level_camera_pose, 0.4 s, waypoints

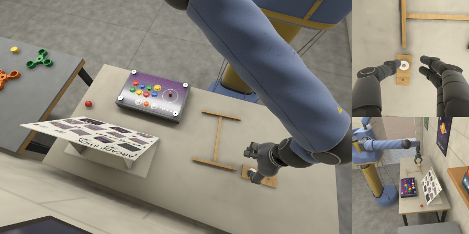R 298 669 81, 0 100 2, 27 -2 96, 46, tips 0 -35 177, 15 33 178, -15 34 178. Base. Camera 765, -1 92 40, 100 1 0
R574667270500600502527498596046t500500500i500500500m500500500 B500500500

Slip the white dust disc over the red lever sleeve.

R582673262500600501527499596046i500499500
